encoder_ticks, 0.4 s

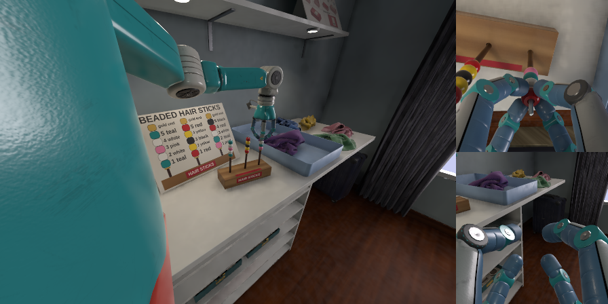R joints 3 29 -71 108 -88 -40 -123, 321 -28 146, 85 53 -1, 38 -61 -70, 30, tips 0 -22 123, 22 0 123, 0 21 123, -22 0 123. L joints 47 51 -33 56 -118 90 52, 541 487 176, 0 1 -100, 68 73 1, 12, tips 0 11 123, 13 0 123, 0 -14 122, -12 0 123. Torso joints 566. Base. Head 58 28. Camera 124 78 408, 47 75 -47, 85 -53 0
2083,2373,1242,3276,1051,1588,647,30,0,-22,123,22,0,123,0,21,123,-22,0,123,2588,2627,1674,2690,709,3075,2635,12,0,11,123,13,0,123,0,-14,122,-12,0,123,566,0,0,2048,2709,2366

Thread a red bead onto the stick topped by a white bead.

2083,2373,1242,3276,1051,1588,647,29,0,-22,123,21,0,123,0,21,123,-21,0,123,2587,2622,1671,2682,707,3068,2633,0,0,7,121,7,-1,120,1,-8,120,-6,-1,120,566,0,0,2048,2709,2366
